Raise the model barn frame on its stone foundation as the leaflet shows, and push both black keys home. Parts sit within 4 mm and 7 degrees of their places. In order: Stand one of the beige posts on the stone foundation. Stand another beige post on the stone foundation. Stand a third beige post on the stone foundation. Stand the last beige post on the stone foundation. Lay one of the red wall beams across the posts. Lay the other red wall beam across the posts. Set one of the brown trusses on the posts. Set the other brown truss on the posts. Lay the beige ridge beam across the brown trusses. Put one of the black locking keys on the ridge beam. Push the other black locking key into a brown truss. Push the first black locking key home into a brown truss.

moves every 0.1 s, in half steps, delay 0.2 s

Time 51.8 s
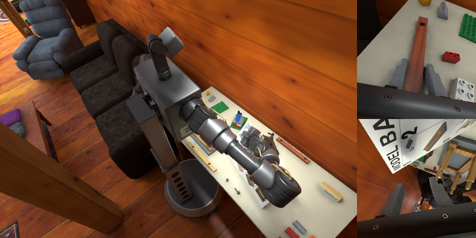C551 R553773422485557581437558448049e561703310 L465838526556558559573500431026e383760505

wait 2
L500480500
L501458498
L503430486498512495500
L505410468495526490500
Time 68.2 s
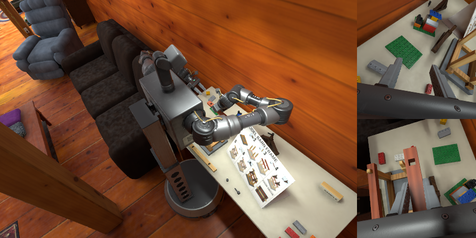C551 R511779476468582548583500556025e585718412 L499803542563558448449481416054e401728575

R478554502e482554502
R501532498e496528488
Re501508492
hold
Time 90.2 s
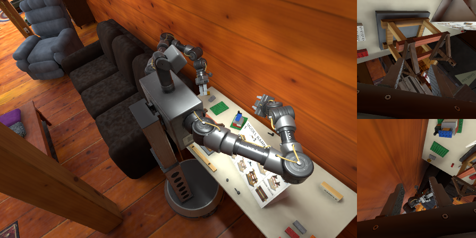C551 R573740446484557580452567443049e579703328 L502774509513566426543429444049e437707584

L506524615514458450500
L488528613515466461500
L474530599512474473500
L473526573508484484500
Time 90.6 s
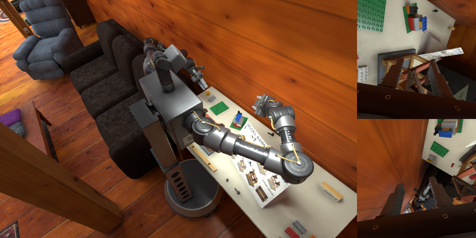C551 R573740447484558580452567443049e579703328 L504779531554560441530421447049e409709581

L477520549503490491500
L489512524
L495506507501498498500
hold
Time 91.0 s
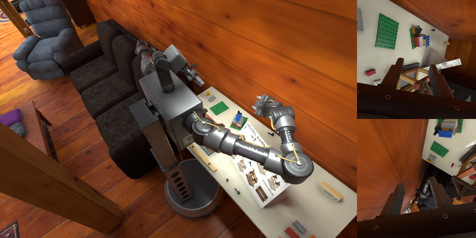C551 R573740447484558580452567443049e579703328 L499783542563557448528420446049e400708579

hold
hold
hold
B499500500
B492500500
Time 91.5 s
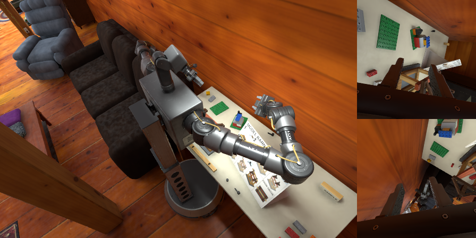C551 R573740447484558580452567443049e579703328 L499783542564557448528420446049e400708578

B480500500
B465500500
B454500500
B444500501
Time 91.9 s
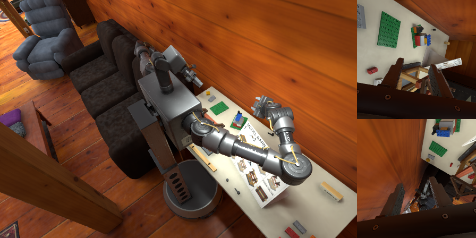C551 R568741444484558580452566443049e573703324 L493784539563557448528420446049e394709575

B438500501
B437500501
B440500500
B448500500
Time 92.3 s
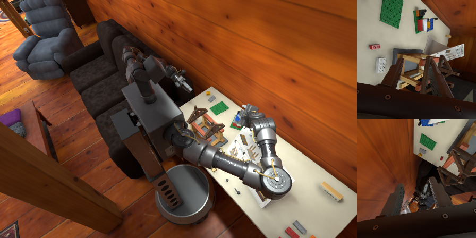C551 R545740430484558580452567443049e552703312 L470783525564557448528420446049e372708562

B456500500
B469500501
B484500500
L507502505499500502500
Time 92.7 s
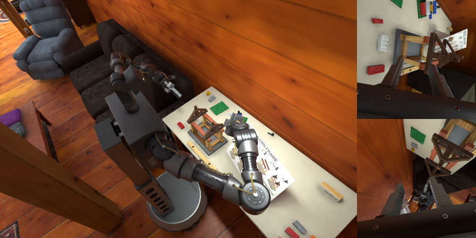C551 R527740419484557580452567443049e535703302 L453782515564557449527420446049e356708552

hold
hold
hold
hold
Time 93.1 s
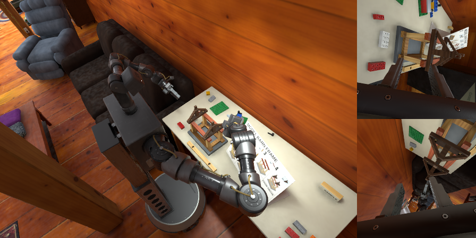C551 R529741420484558580452566443049e535703302 L454783516564557448528420447049e355708551

R485516494501492492494
R476540495504482482500
R462568492508468467500
R452584486511456453500
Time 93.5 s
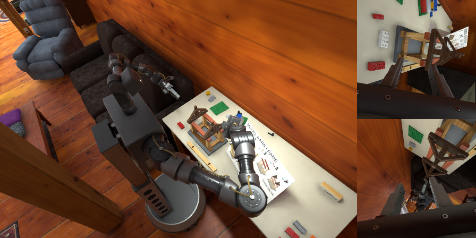C551 R526744419483558580459570441043e534705301 L453783515564557448528420446049e355708551

R446592484514448445500
R448592485517444442500
R454588487519442443500
R457586488520442441500
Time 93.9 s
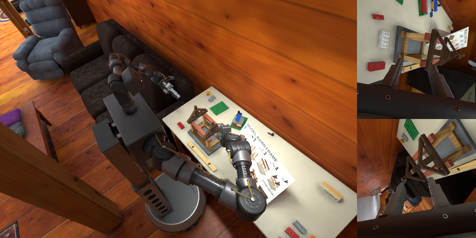C551 R516762417476557578507582443043e532714300 L453783515564557448528420446049e355708551

R461584490522442442500e498534510
R463582490524442443500
R466582489524442443500
R464584489525442443500
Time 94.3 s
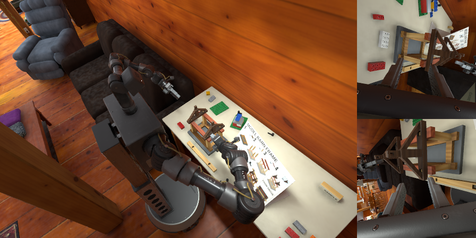C551 R508779415468557575559575468043e532721302 L454783515564557448528420446049e355709551

R466586489527442444500
R466590489529442445500
R466592489531442445500
R464598489532442448500
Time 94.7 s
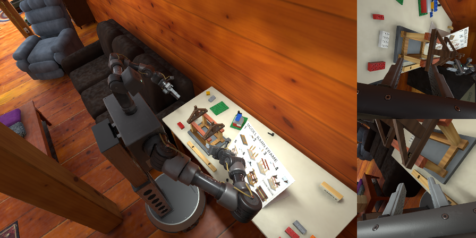C551 R499799412459557571589543517043e531731305 L454783515564557448528420446049e355708551

R465602491532446450500
R465604491529450455500e495550541
R473586498520464469500
R483562506511480481500
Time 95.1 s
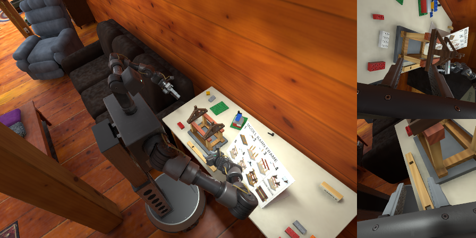C551 R493817411453557567585510551043e529741312 L454783515564557448528420446049e355708551

R492534505
R497512503
hold
hold
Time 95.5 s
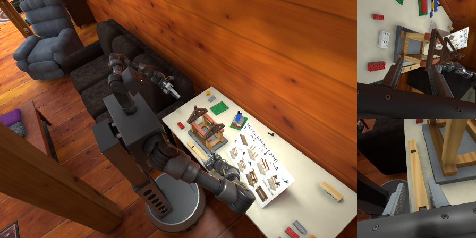C551 R491826412452557566581500559043e529746316 L454783515564557448528420446049e355708551

hold
hold
R495518509
R489538517
R483550522
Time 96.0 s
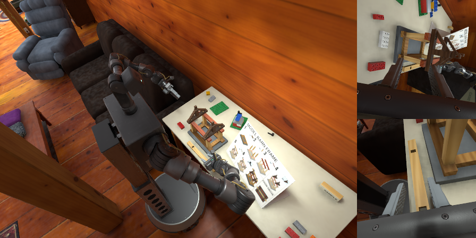C551 R490827412452558566581500559043e529747317 L454783515564557448528420446049e355708551

R486546520
R488538515
R492526510
R496514505
